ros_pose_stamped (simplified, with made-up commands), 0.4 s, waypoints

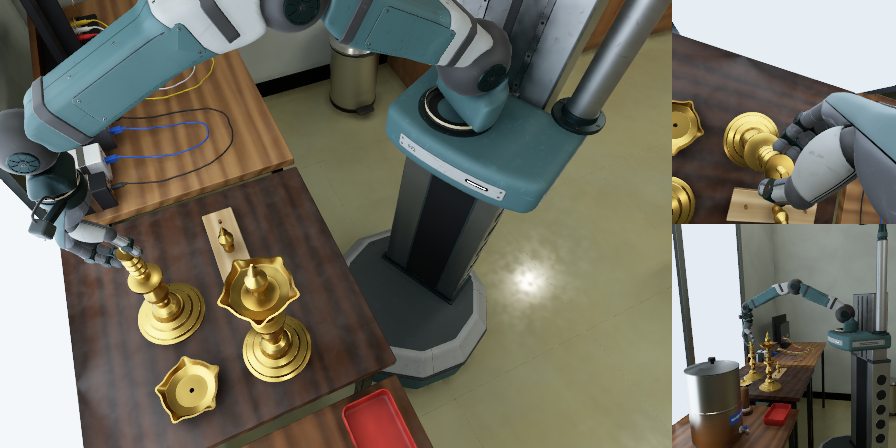R 611 -260 242, -35 49 -80, 46 -65 -60, 31, tips 14 22 124, 21 68 125, 3 68 125. Base. Camera 670 218 855, -43 -35 -83, -64 77 1
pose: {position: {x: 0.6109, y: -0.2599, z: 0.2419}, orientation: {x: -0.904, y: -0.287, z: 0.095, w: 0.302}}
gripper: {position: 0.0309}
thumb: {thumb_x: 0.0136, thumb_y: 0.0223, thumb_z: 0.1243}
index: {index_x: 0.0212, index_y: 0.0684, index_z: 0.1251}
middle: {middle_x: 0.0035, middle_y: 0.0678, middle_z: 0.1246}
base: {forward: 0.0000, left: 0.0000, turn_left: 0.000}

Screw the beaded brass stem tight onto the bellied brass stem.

pose: {position: {x: 0.6085, y: -0.2608, z: 0.2407}, orientation: {x: -0.937, y: 0.150, z: -0.051, w: 0.313}}
gripper: {position: 0.0161}
thumb: {thumb_x: 0.0186, thumb_y: 0.0325, thumb_z: 0.1223}
index: {index_x: 0.0204, index_y: 0.0627, index_z: 0.1235}
middle: {middle_x: 0.0038, middle_y: 0.0661, middle_z: 0.1246}
